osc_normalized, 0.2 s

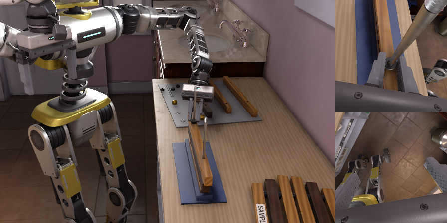R 336 -322 437, 0 0 -100, 0 -100 0, 110. L 393 194 143, 30 -64 -71, -90 -43 0, 19. Base. Camera 1054 -799 778, -55 70 -46, 78 62 1

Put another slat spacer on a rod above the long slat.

[0.000, 0.000, 0.000, 0.000, 0.000, 0.000, -1.00, -0.003, 0.001, -0.005, 0.000, 0.000, 0.000, 0.76, 0.000, 0.000, 0.000]
